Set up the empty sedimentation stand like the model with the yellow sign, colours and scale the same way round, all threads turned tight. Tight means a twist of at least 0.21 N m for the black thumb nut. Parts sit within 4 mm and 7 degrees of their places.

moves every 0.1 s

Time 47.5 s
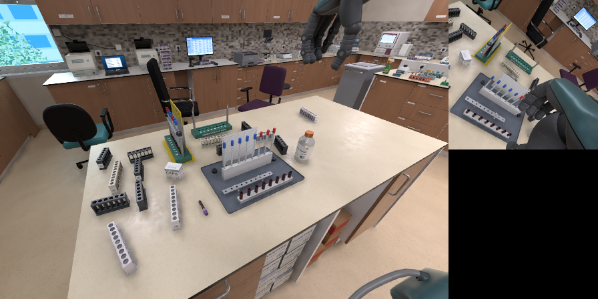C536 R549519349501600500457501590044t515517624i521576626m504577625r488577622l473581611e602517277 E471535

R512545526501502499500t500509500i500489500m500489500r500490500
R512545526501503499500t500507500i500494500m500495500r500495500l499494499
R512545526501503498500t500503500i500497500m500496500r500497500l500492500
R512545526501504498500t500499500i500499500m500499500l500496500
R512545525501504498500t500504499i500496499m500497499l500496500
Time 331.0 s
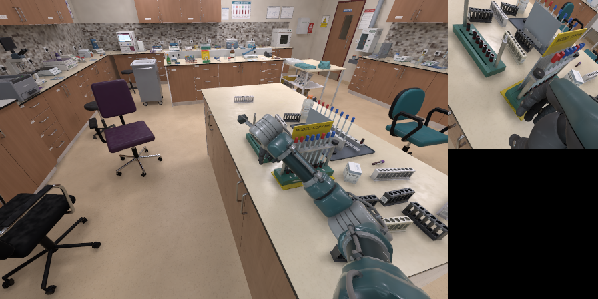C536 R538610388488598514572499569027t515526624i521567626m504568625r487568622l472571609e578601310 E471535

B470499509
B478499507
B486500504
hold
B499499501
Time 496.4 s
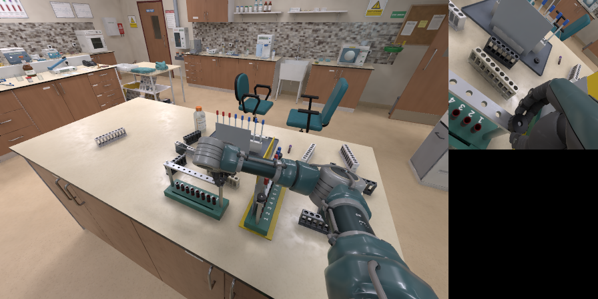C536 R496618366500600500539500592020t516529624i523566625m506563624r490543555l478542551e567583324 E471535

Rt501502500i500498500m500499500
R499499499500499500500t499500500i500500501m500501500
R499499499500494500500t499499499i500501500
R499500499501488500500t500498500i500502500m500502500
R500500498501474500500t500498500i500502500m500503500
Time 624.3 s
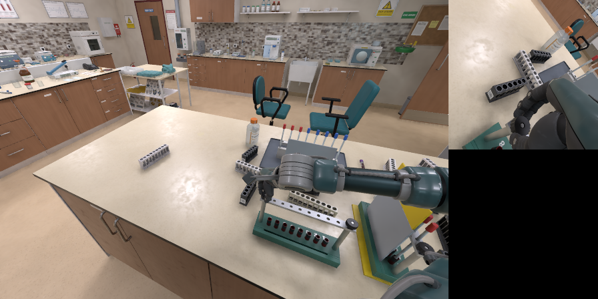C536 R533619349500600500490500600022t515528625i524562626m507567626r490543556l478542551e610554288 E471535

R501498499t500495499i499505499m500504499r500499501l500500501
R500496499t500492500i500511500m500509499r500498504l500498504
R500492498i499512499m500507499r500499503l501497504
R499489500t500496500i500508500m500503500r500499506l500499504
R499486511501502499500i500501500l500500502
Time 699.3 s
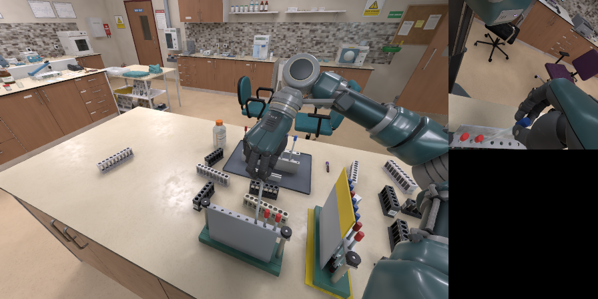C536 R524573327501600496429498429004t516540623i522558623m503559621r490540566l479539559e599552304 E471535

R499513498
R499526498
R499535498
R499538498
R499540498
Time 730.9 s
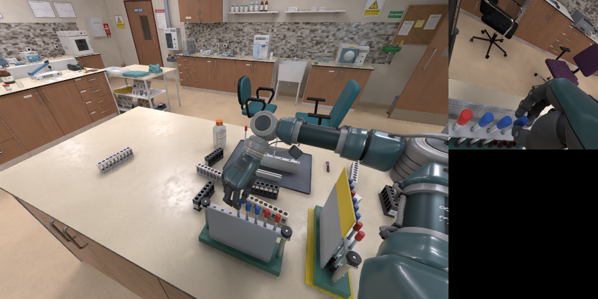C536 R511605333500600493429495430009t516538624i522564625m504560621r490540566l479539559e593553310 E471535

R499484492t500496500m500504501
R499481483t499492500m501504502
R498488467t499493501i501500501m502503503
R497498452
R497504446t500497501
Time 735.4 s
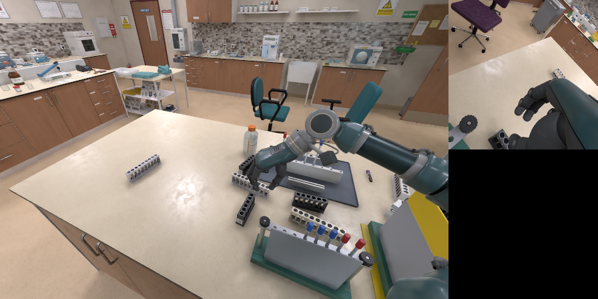C536 R530598344494600497401494511026t515526625i524567626m506567625r490540566l479539559e611563286 E471535

R522499546501529499500
R522499546502529499500
R521499546502528500500
R521500546501528500500
R521499547501529499500
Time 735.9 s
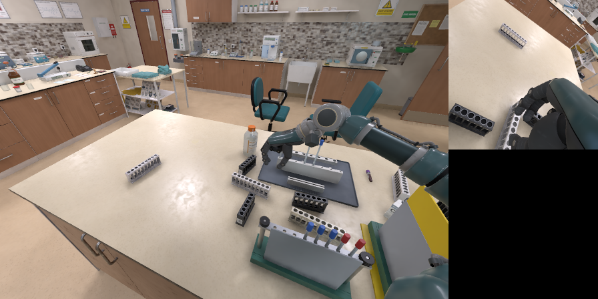C536 R542599370493600501420494560026t515526625i524567626m506567625r490540566l479539559e610561287 E471535

R521499547501529499500
R521499546502529499500
R520499546502529499500
R520499546501529499500
R520499547501529499500
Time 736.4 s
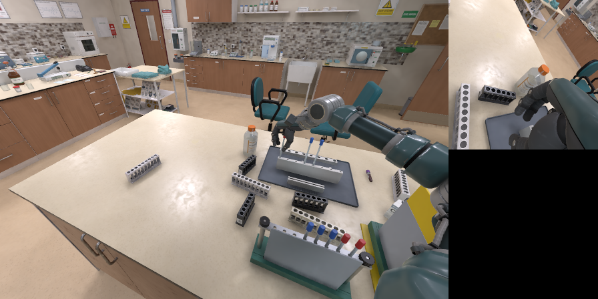C536 R554598395496600504461495592026t515526625i524567626m506567625r490540566l479539559e605559296 E471535

R520500547501529499500
R520500546501529499500e475486528
R520500546501528499500e471482530
R520499546502528499500e465486534
R518503544501527499500
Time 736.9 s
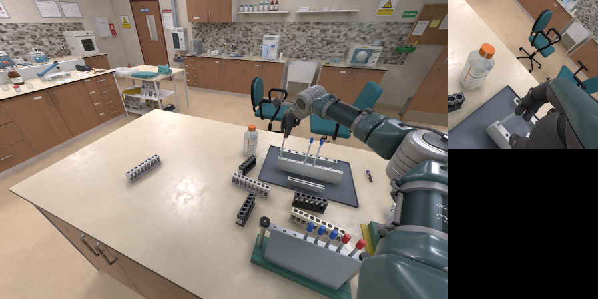C536 R567599421499600506513494599026t515526625i524567626m506567625r490540566l479539559e591552311 E471535

R516505540501525498500
R512507531501520498500
R507508520501513499500
R503505508501507499500
hold
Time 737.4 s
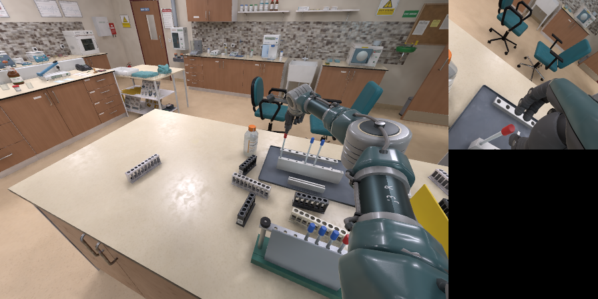C536 R573602433502600506538493592026t515526625i524567626m506567625r490540566l479539559e574552323 E471535

hold
hold
hold
hold
R497499497
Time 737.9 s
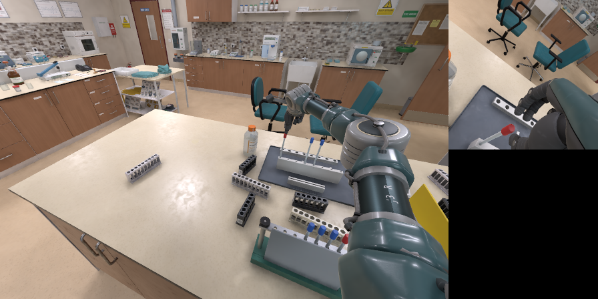C536 R572602433503600507538493592026t515526625i524567626m506567625r490540566l479539559e574552323 E471535

hold
hold
hold
R497508497
R496517497
R497520498
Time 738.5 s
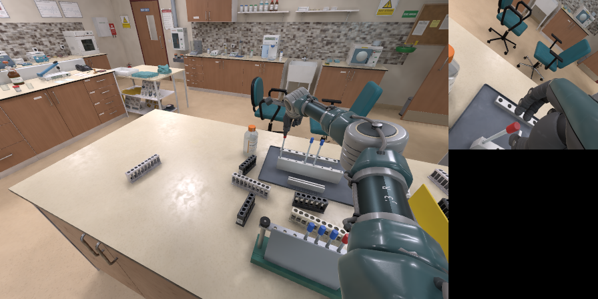C536 R571606433503600507538493592026t515526625i524567626m506567625r490540566l479539559e573554324 E471535

R499515497
R499508497
hold
hold
hold
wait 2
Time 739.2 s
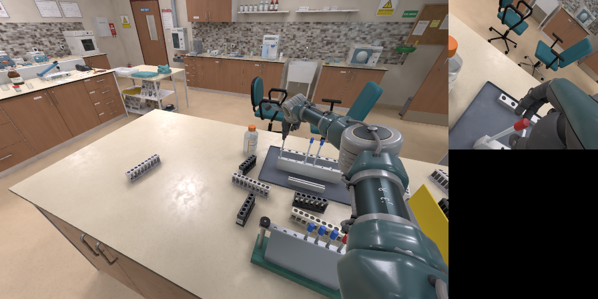C536 R571611433503600507538493592026t515526625i524567626m506567625r490540566l479539559e573556324 E471535

R501498496
hold
hold
hold
Rt500506500i498498500m499497500
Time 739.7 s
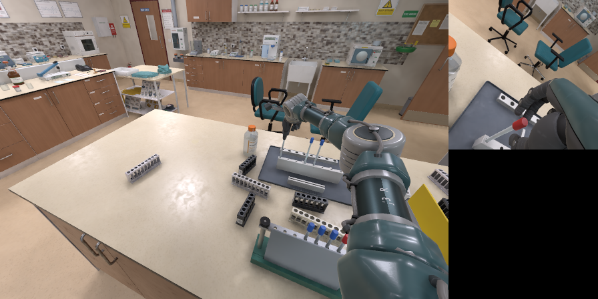C536 R571610433503600507538493592026t515526625i524567626m506567625r490540566l479539559e574556324 E471535

Rt500509499i498494499m499494498
Rt500509499m499494498
Rt501510498i499494498m499494497
Rt502509498i499494498m499495497
Rt502509498i499494498m499495497
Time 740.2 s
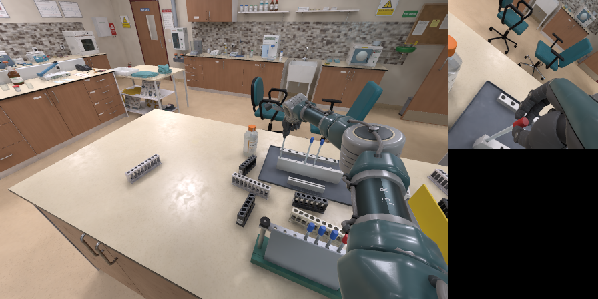C536 R571610433503600507538493592007t516538623i522560624m504559622r490540566l479539559e574556324 E471535

Rt501509498m499495497
Rt500510497i500494498m500495497
Rt500511496m500495497
Rt500511496
hold
hold
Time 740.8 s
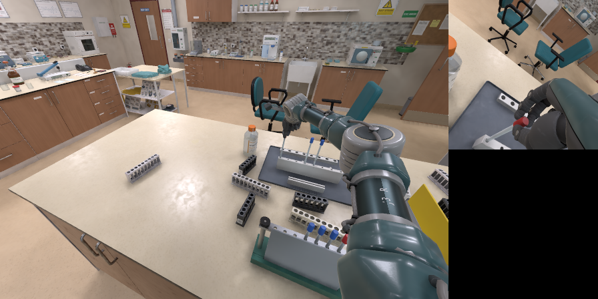C536 R571610433503600507538493592004t516539623i522560624m503557620r490540566l479539559e574556324 E471535

R499487497
R499475497
R499468497
R499467497e494488501
R498464497e493486501
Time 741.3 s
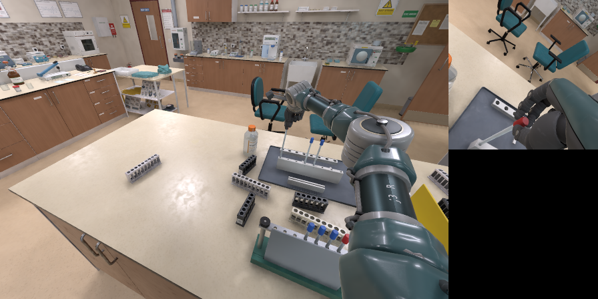C536 R571597433503600507538493592004t516540623i522560624m503557620r490540566l479539559e574551323 E471535

R498463494e496486501
R497467479
R496474464
R497482461
R497489468
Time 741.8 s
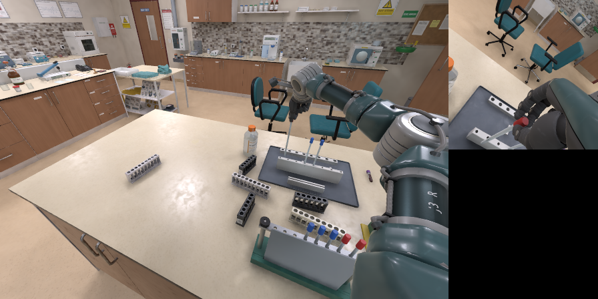C536 R570583421503600507538492592004t516539623i522560624m503557620r490540566l479539559e585546316 E471535

R496495482
hold
hold
hold
hold
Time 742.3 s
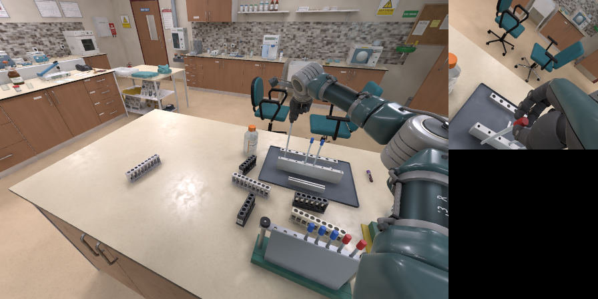C536 R569583418503600507538493592004t516539623i522560624m503557620r490540566l479539559e588546313 E471535

hold
R501499497
hold
R500499498
hold
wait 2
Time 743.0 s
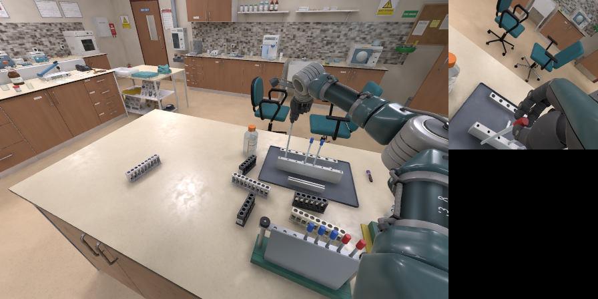C536 R570583418503600507538493592004t516539623i522560624m503557620r490540566l479539559e588547313 E471535

Re499506501
Re499511502
Re498513504
R500499498e498514504
Re498514503
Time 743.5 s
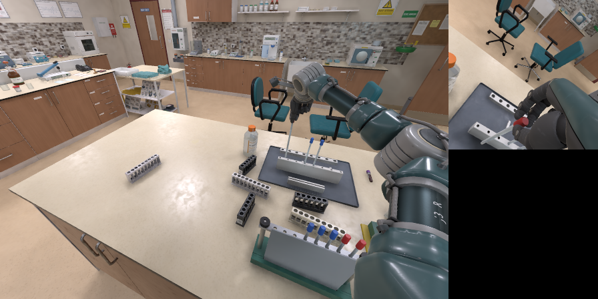C536 R570583418503600507538493592004t516539623i522560624m503557620r490540566l479539559e588552314 E471535

R500499497e498511503
Re497513503
R500499498e496514504
Re496513504
Re496512503
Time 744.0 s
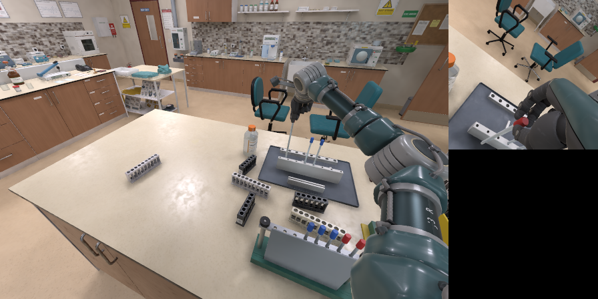C536 R570583418503600506538493592004t516539623i522560624m503557620r490540566l479539559e587558315 E471535

R499499498
hold
hold
hold
R500499497
hold
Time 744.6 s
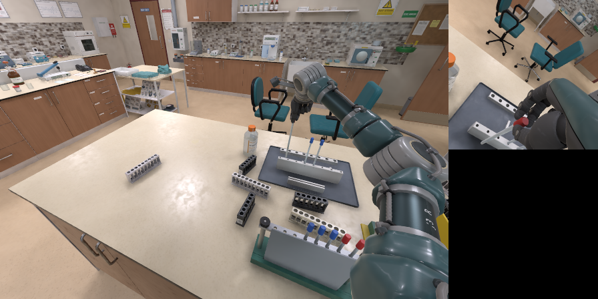C536 R570583418503600506538493592004t516539623i522560624m503557620r490540566l479539559e587559315 E471535

hold
Re490519507
Re490519507
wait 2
R499498496500498500500
R497496487500491500500
R495494476500483500500
R494492465500476500500
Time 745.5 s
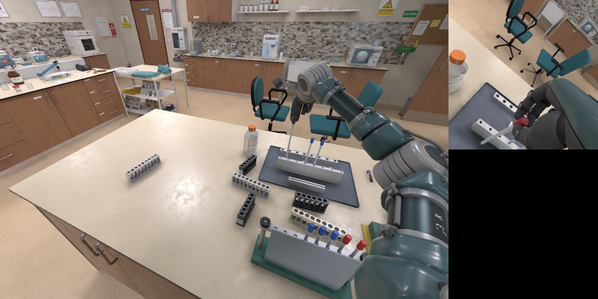C536 R569582413502600506526493596004t516539623i522560624m503557620r490540566l479539559e592559311 E471535

R493492460500471501500
R492491459500469501500
R492492459499469500500
R491492459499469500500
R491492459499468501500
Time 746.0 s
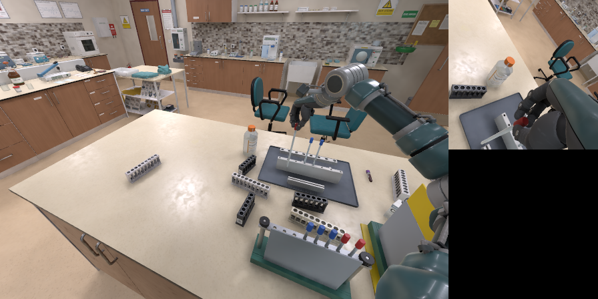C536 R565579393499600506472494596004t516539623i522560624m503557620r490540566l479539559e605558296 E471535

R491492459499468501500
R492492459499469501500
R491492459499469500500
R491492459499468500500
R491493459499468500500
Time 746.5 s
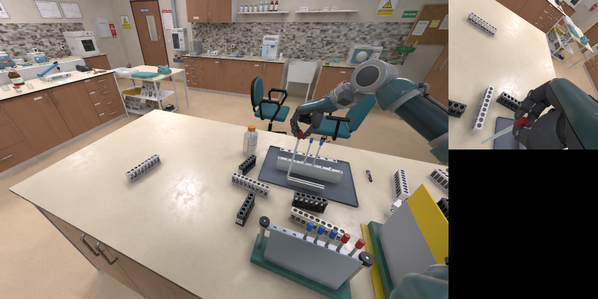C536 R560575372496600503424495565004t516539623i522560624m503557620r490540566l479539559e610557286 E471535

R492493459498469501500
R492492458498469500500
R491492458499468500500
R491492459499468500500e501504502
R491493459499469500500
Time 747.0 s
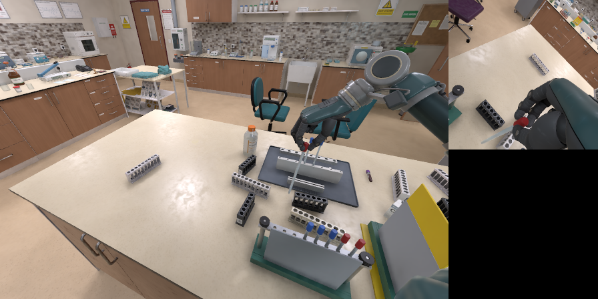C536 R556571351496600499401496514004t516539623i522560624m503557620r490540566l479539559e612557283 E471535

R491493459499469499500
R491493459498469499500
R491493459498468499500
R491495459499469499500
R492497462499471499500
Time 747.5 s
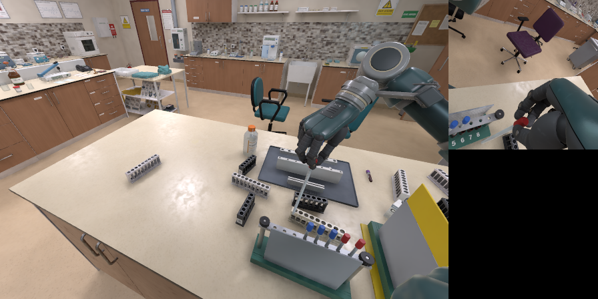C536 R552568330499600496409497459004t516539623i522560624m503557620r490540566l479539559e611557284 E471535

R493498466499474499500
R494502473499479500500
R495505480499485500500
R497504489499492500500
hold
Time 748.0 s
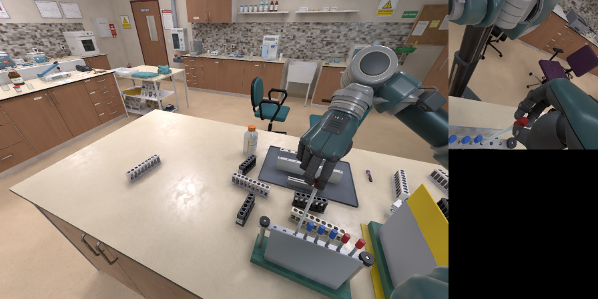C536 R550569318501600496427497431004t516539623i522560624m503557620r490540566l479539559e611557285 E471535

R499500498
hold
hold
R498501499499500499500
R496502500
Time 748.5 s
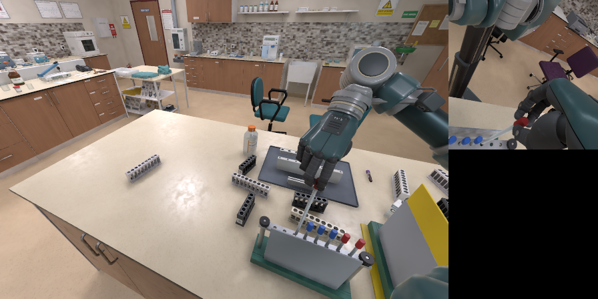C536 R550570318501600495428497431004t516539623i522560624m503557620r490540566l479539559e611557285 E471535

R496504501
R497505500
R499505498
R500505497
R500504498
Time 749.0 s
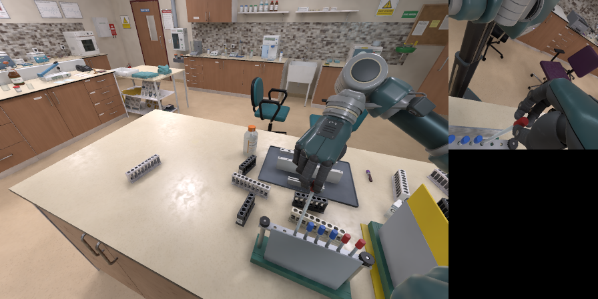C536 R549572318501600494428497431004t516539623i522560624m503557620r490540566l479539559e611557285 E471535

hold
hold
hold
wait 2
R498500499
R497500500
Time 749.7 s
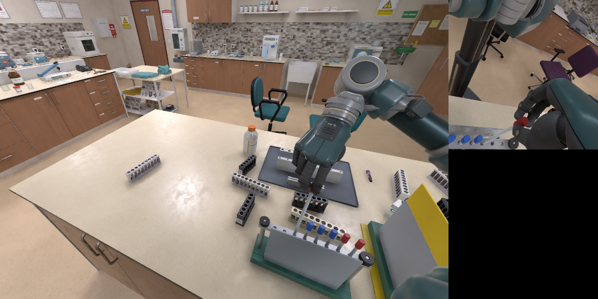C536 R549573318501600494428497431004t516539623i522560624m503557620r490540566l479539559e611557285 E471535

hold
hold
hold
R500512498
R500526498
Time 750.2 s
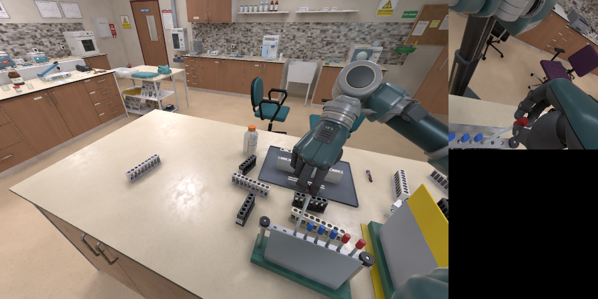C536 R549577319501600494428497431004t516539623i522560624m503557620r490540566l479539559e611557284 E471535

R500535498
R500538498
R499540498
R499539499
R499536499e502502496
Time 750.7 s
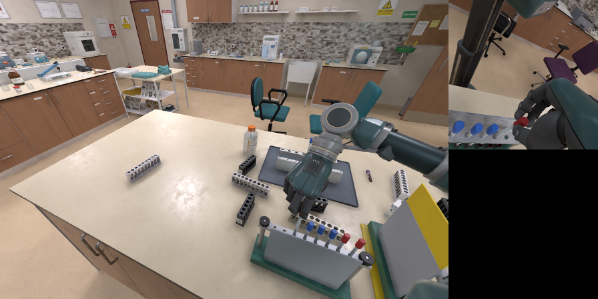C536 R549598319501600494428497431004t516539623i522560624m503557620r490540566l479539559e613556279 E471535

R500531499
R500523499501500500500
R500516498
R499508498
hold
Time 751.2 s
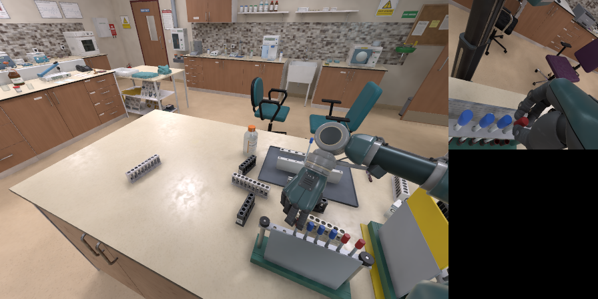C536 R549607318501600494428497431004t516540623i523560624m503557620r490540566l479539559e614557278 E471535

hold
Rt500508498i499496499m500497499
R499499499t500503499i500499499m500499499
R499498499t500499500i500501500m500501500
R499496499t500499500i500501500
R499493499t500498500i500502500m500502500
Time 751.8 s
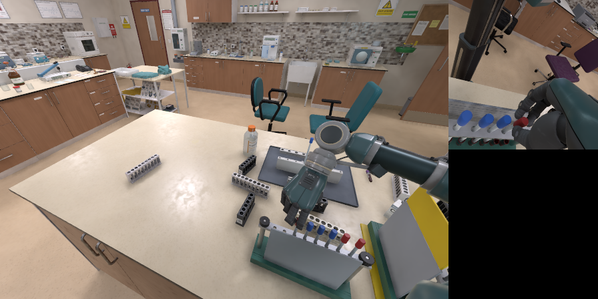C536 R549606318501600494428497431007t516538624i523562624m503558620r490540566l479539559e614557278 E471535

R499489499500501500500t500498500i500502500m500502500
R502483503500507500500t500496500i500504500m500504500
R506479509500514500500t500495500m500504501
R513483520501522500500t500492500i501503501m501506503
R520491531501528500500t499493501m502505504
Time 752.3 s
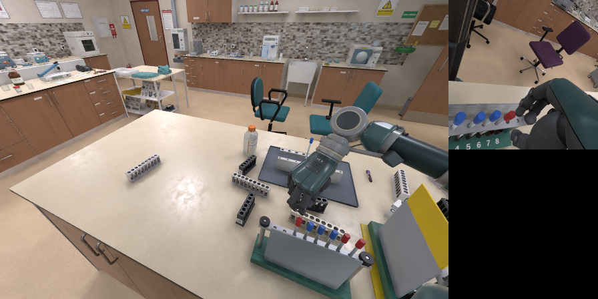C536 R553598325500600495413498451019t516531624i523566625m504565622r490540566l479539559e615556276 E471535

R524496537501531501500t499494501
R524498539501531501500m502501502
R523499539501531500500
R523499539501531500500i500501500m501500501
R523499539501531500500
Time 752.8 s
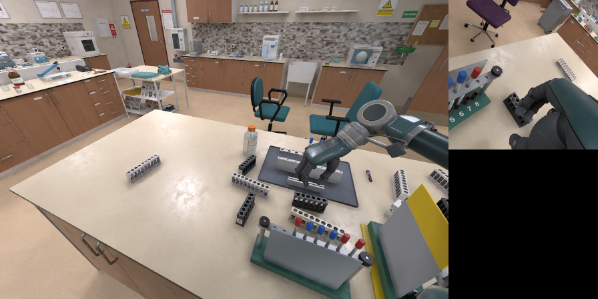C536 R566597347496600496400496506025t515527625i524567625m506567625r490540566l479539559e615555273 E471535

R524499539502531500500e500503501
R523500539502531500500
R523500539502531500500
R523500539501531500500
R523499539501531500500
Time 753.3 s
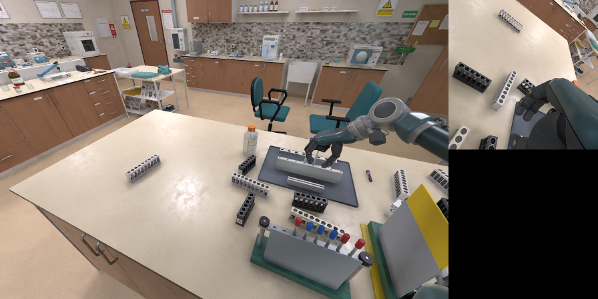C536 R579598369495600500420496560026t515527625i524567625m506567625r490540566l479539559e615556275 E471535

R523499540502531499500
R523500540502531499500
R523500539501531499500
R523499539501531499500
R522499539502531499500
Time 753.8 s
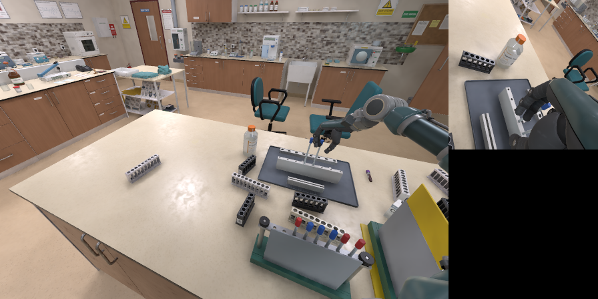C536 R592597390497600504465495593026t515527625i524568625m506567625r490540566l479539559e611556283 E471535

R522500539502532499500
R522501539501532499500
R522502540501531499500
R521504538501530499500
R519506534501527498500
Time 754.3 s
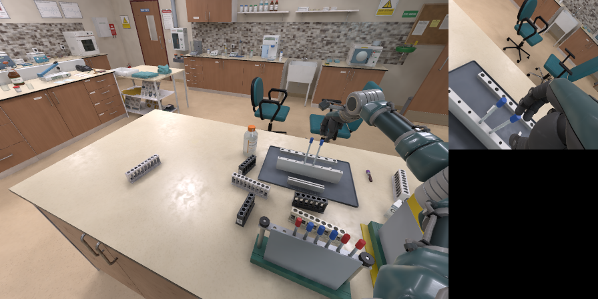C536 R605599412500600506520494598026t515527625i524568625m506567625r490540566l479539559e602561300 E471535

R514507526501521498500
R509508517501515499500
R504505507501508499500
hold
R500499498500501499500
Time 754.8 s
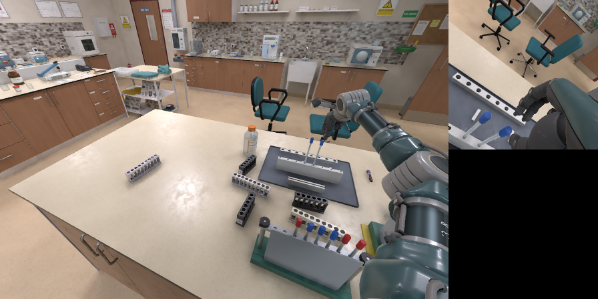C536 R609601419502600506537493592026t515527625i524568625m506567625r490540566l479539559e594563309 E471535

hold
R498500498
hold
hold
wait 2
R499498498
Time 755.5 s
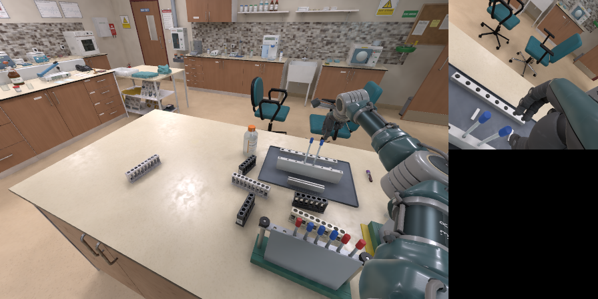C536 R609602419503600506538493592026t515527625i524568625m506567625r490540566l479539559e593563309 E471535

hold
hold
hold
R495510496
R492521496
R495523496e501502498
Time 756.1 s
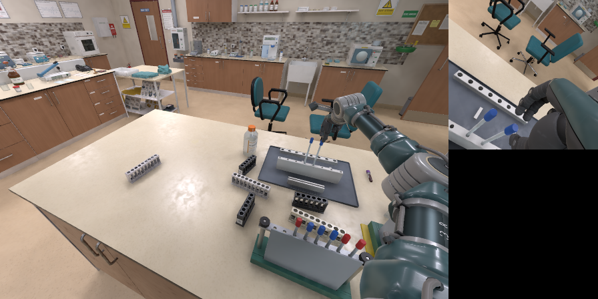C536 R607606418503600506538493592026t515527625i524568625m506567625r490540566l479539559e594564309 E471535

R498518497e499501500
R499508497
R498502498
R499499498
hold
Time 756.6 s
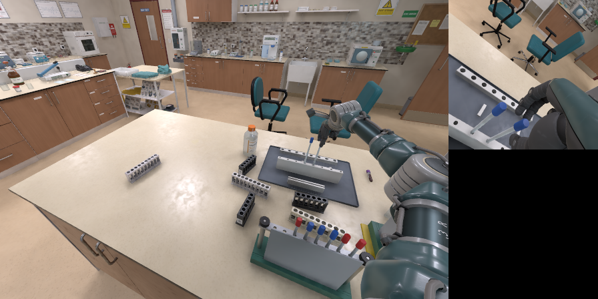C536 R607611418503600506538493592026t515527625i524568625m506567625r490540566l479539559e595564308 E471535

Rt501506500i498498500m499497500
Rt501509499i498494499m499494498
Rt501509499m499494498
Rt501510498i500494498m499494497
Rt501509498i500494498m499494497
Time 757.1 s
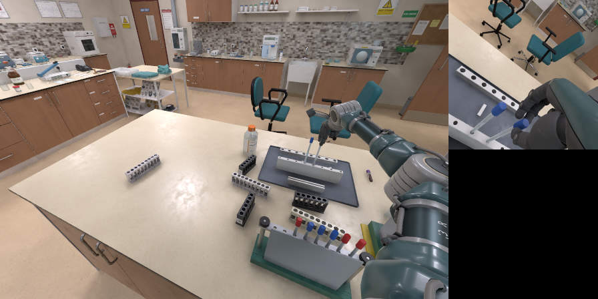C536 R607611418503600506538493592010t516536624i522562624m505561623r490540566l479539559e595564308 E471535

Rt501509498i500494498m499495497
Rt501510497i499494498m499495497
Rt500511497m500495498
Rt499512496i499495498m500495497
Rt499511496
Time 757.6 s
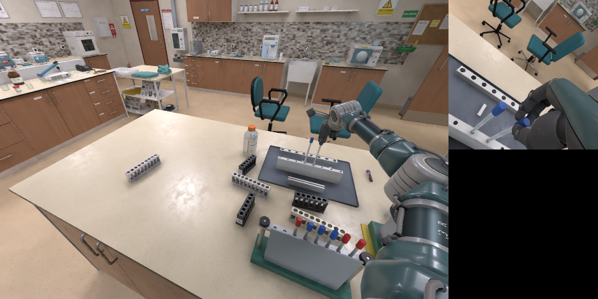C536 R607611418503600506538493592004t517540623i521559623m503559622r490540566l479539559e595564308 E471535

hold
hold
R499486497
R499473497
R499466497
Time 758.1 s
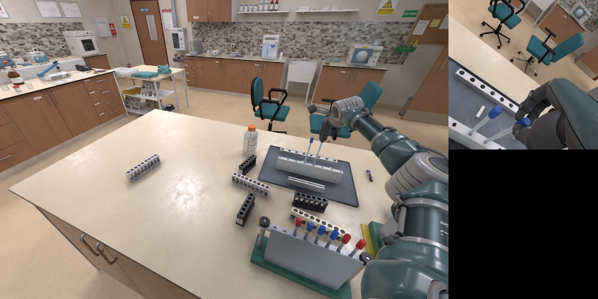C536 R607606418503600506538493592004t516540623i521558623m503560622r490540566l479539559e595563308 E471535

R499465497
R502460497
R506458497
R514466496
R519478495
